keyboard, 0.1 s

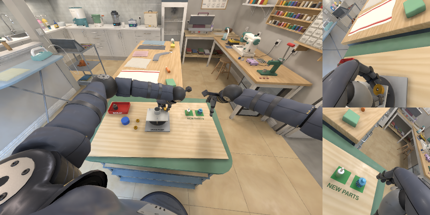R 300 479 467, 1 100 0, 14 0 99, 96, tips 15 -12 123, 21 106 124, 4 106 125, -13 107 122, -28 104 102. L 29 513 489, 1 100 0, 60 0 -80, 17, tips 14 -31 124, 23 -63 125, 6 -63 124, -10 -43 55, -22 -41 51. Base. Head 22 46. Camera 647, 0 72 70, 100 0 0

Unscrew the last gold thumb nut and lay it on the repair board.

L> d1 r2 e11 z3 thumb 0 1 0 index 0 -2 0 middle 0 -2 0
